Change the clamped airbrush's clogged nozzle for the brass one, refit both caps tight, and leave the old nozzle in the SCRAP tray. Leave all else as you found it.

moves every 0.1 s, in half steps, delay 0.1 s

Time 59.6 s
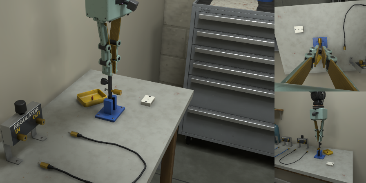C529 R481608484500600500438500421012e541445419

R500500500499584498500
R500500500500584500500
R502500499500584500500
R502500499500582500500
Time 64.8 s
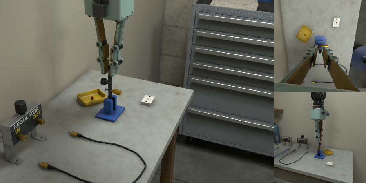C529 R481609484500600500592500460019e540445419

R500500500500426500500
R500500500500456500500
hold
hold
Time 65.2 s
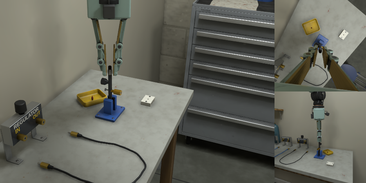C529 R481609484500600500600500509019e540445419

R500500500500502500481
hold
hold
hold
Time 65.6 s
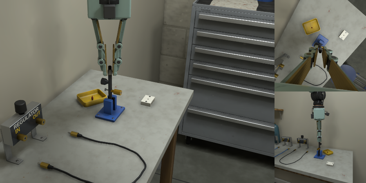C529 R481609484500600500600500509013e540445419

hold
hold
R500500500500506500500
R500500500500536500500
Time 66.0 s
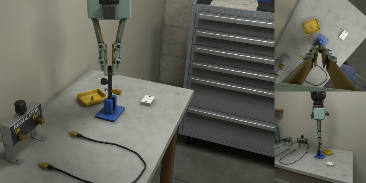C529 R481609484500600500600500509012e540445419

R500500500500568500500
R500500500500582500500
R500500500500582500500
R500500500500582500500
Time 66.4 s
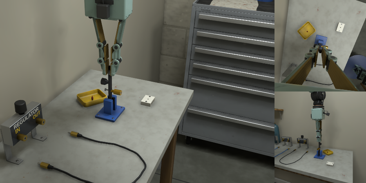C529 R481609484500600500595500468012e540445419

R500500500500582500500
R500500500500582500500
R502500499500582500500
R502500499500584500500
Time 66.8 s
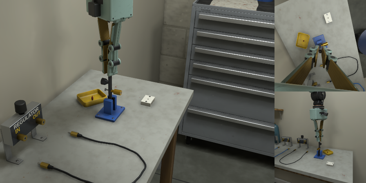C529 R481609484500600500559500420012e540445419

R500500500500582500500
R500500500500582500500
R500500500500582500500
R502500499500584500500
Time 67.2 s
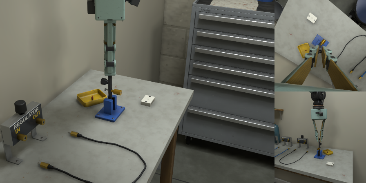C529 R481609484500600500502500400012e540445419

R502500499500584500500
R502500499500582500500
R500500500499582498500
R500500500499582498500
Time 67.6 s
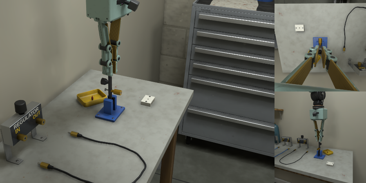C529 R481609484499600500444500417012e541445419

R502500499500582500500
R502500499501582502500
R500500500500582500500
R500500500499584498500
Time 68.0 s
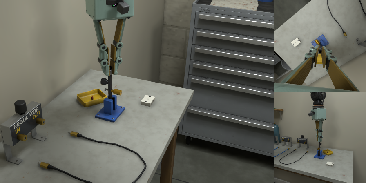C529 R481609484499600500407499464012e541445419

R500500500500584500500
R502500499500582500500
R500500500500582500500
R500500500500582500500
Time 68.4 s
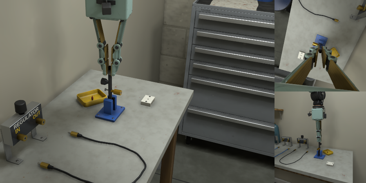C529 R481609484500600500403500525012e540445419

R500500500500584500500
R500500500500584500500
R500500500500582500500
R500500500500582500500
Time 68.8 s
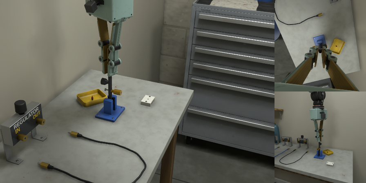C529 R481609484500600500436500577012e540445419

R500500500500582500500
R500500500500582500500
R500500500500582500500
R500500500500562500500
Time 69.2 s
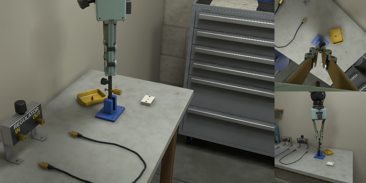C529 R481609484500600500491500600012e540445419

R500500500500530500500
hold
hold
R500500500500498500510
